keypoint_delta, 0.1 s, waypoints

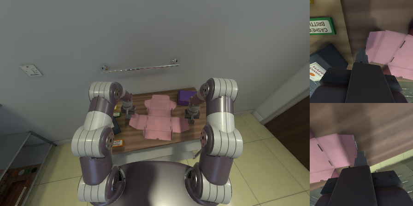R 265 692 431, 8 100 0, 99 -8 -9, 0. L -200 691 472, -9 100 0, 99 9 -9, 0. Base. Head 0 48. Camera 755, 0 74 67, 100 0 0

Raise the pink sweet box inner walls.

R508517499491501501501500500 L482517501504499499504500499 B500500500 E503500
